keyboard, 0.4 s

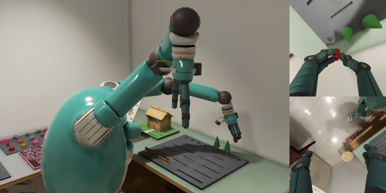R 99 264 748, 0 100 0, -1 0 100, 126, tips 0 -75 146, 12 74 147, -12 74 147. L 488 659 1463, 33 94 1, -11 3 99, 7, tips 0 11 145, 12 -13 147, -12 -14 146. Base. Camera 789, 0 28 96, 100 0 0

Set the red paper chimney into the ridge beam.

L> a47 r35 w84 e5 x7
